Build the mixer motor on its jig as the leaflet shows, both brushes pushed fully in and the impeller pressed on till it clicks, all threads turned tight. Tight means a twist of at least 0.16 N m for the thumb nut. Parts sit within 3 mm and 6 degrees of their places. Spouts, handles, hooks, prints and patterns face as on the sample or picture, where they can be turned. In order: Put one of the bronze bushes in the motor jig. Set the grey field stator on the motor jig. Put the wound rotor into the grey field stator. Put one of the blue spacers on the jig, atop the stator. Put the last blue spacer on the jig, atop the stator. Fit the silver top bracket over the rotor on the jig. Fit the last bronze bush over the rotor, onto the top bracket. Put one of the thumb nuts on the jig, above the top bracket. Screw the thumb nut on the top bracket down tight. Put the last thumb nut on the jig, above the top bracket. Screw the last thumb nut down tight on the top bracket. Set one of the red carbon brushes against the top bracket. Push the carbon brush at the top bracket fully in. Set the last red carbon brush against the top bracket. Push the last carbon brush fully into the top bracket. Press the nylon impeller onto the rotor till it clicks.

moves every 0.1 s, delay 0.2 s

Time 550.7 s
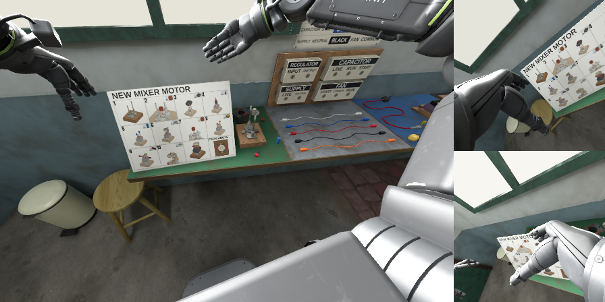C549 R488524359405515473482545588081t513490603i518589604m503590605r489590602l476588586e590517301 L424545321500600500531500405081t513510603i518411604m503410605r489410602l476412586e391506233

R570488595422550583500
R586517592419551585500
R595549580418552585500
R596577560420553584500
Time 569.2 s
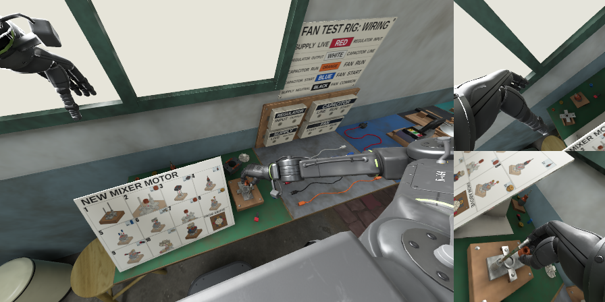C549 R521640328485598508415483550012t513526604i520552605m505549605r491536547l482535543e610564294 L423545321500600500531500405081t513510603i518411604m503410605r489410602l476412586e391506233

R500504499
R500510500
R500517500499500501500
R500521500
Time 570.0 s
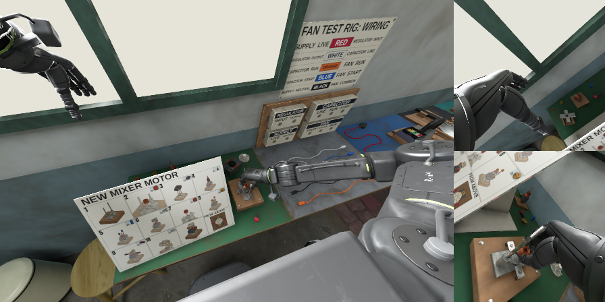C549 R521648328484598507415482550012t513526604i520552605m505549605r491536547l482535543e608568295 L423545321500600500531500405081t513510603i518411604m503410605r489410602l476412586e391506233

hold
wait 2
R500500499
R501502499501500499500
R501504499
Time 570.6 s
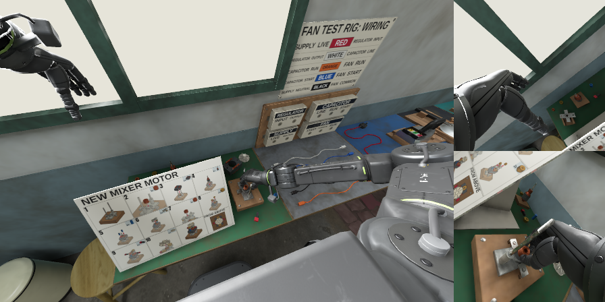C549 R521649328484598507415482550012t513526604i520552605m505549605r491536547l482535543e608569295 L423545321500600500531500405081t513510603i518411604m503410605r489410602l476412586e391506233

R500505499
R500505499
R500506499
hold
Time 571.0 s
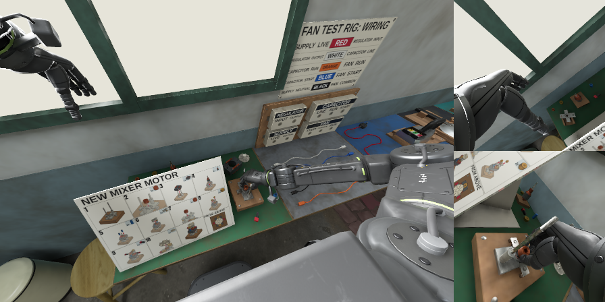C549 R521651328485598508415483550012t513526604i520552605m505549605r491536547l482535543e607570295 L423545321500600500531500405081t513510603i518411604m503410605r489410602l476412586e391506233

hold
R500502500
hold
R500500499i498491498m500497499
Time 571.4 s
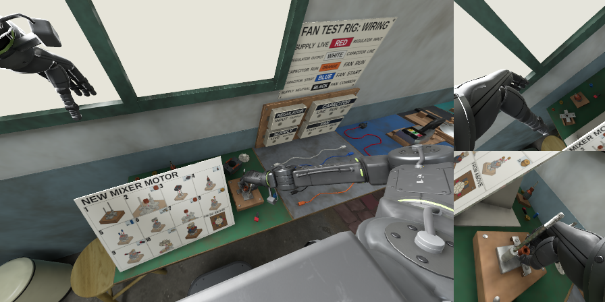C549 R521652328485599508415483550012t513526604i521552605m505549605r491536547l482535543e607571295 L423545321500600500531500405081t513510603i518411604m503410605r489410602l476412586e391506234

hold
hold
hold
hold
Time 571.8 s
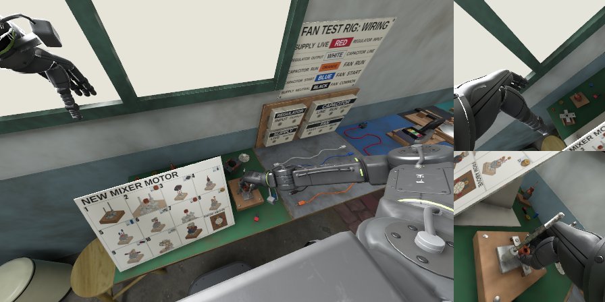C549 R521652328485599508415483550012t513526604i520552606m505549605r491536547l482535543e607571295 L423545321500600500531500405081t513510603i518411604m503410605r489410602l476412586e391506234

R500500500
hold
hold
hold
R501501499
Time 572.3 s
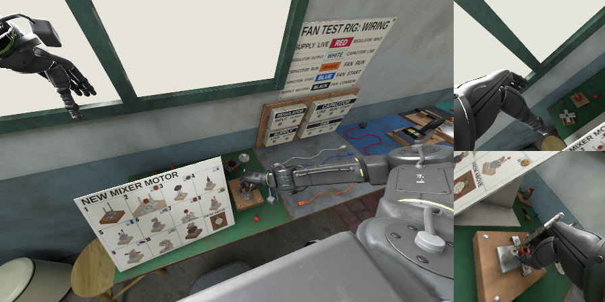C549 R521652328485599508415483550012t513526604i520552606m505549606r491536547l482535543e607571295 L423545321500600500531500405081t513510603i518411604m503410605r489410602l476412586e391506234

R501502499
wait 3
R500501500t501510497i498490496m500495497
R499500500t500508498i498492497m500497498
Rt500503499i499498499m500499499
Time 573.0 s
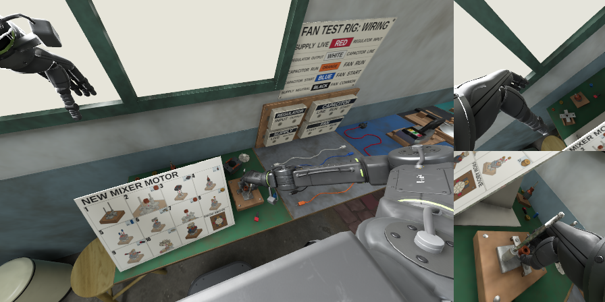C549 R522652328485599508415483550012t513527604i520552606m505550606r491536547l482535543e607571295 L423545321500600500531500405081t513510603i518411604m503410605r489410602l476412586e391506234

Rt501500500i500501501m500501501
R500500500t500499500i501502501m500502501
Rt500498500i500502500m500502500
Rt500497500i500502499m500502499
